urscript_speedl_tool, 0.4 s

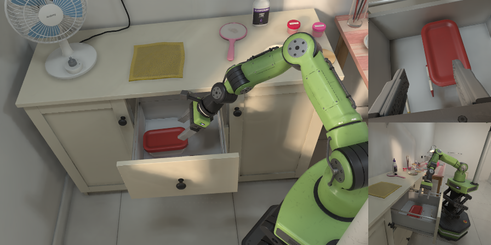R -95 966 754, -65 76 2, -1 -4 100, 65. Camera 1139, -7 78 63, 100 9 0

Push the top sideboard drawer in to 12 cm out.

speedl(in_tool([0.146, -0.140, -0.097, 0.05, 0.21, 0.01]), a=5)
rq_move(115)
